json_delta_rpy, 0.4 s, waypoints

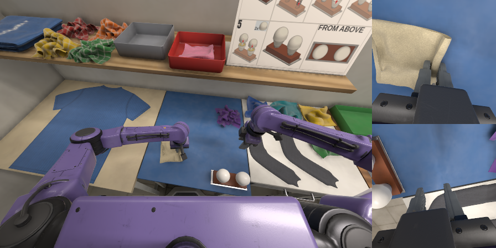R 368 -275 137, 0 0 -100, 98 -20 0, 36. L 381 37 14, 0 4 -100, 8 -100 -4, 16. Base. Head 0 57. Camera 120 0 695, 54 0 -84, 0 -100 0

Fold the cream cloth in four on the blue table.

{"right": {"position": {"x": -0.2, "y": 0.0, "z": 0.3}}, "left": {"position": {"x": -0.1, "y": 1.2, "z": 2.3}, "grip": 0.08}, "head": {"pan": 0.1, "tilt": 0.0}}
